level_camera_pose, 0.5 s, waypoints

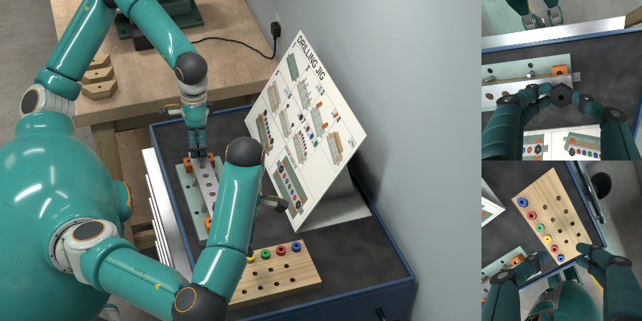R -6 1171 1007, 1 100 0, -21 1 -98, 43, tips 0 -31 146, 12 30 147, -12 30 147. L -125 1222 1348, 1 100 0, -10 0 99, 27, tips 0 22 145, 12 -22 146, -12 -22 146. Base. Camera 1313, -1 69 73, 100 2 0
R498793502501600500479501402043t500500500i500500500m500500500 L469805587501600500490500599027t500500500i500500500m500500500 B500500500

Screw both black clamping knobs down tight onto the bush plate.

R495793510500600501546500411043 L468806587500600501490500599012t500484494i500512496m500513496
